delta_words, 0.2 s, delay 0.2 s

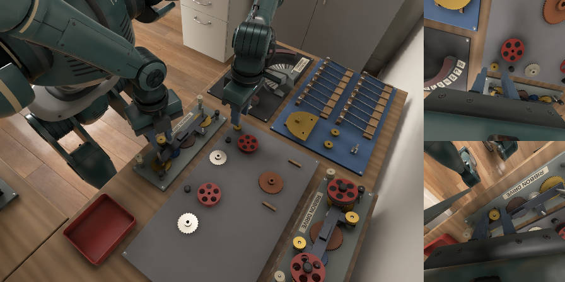R -111 511 369, 0 100 0, 84 -1 55, 27. L 80 493 432, 0 100 1, -57 0 -82, 32. Base. Camera 550, 2 81 58, 100 -2 0

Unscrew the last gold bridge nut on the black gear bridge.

R down 1 ccw 40 close 13 L right 0 B500500500
